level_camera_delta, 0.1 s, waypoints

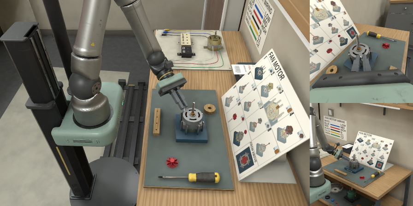R 98 690 701, 47 47 -74, -85 2 -52, 8. Base. Camera 802, -1 69 72, 100 2 0

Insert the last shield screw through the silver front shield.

R500504501502501499492 B500500500
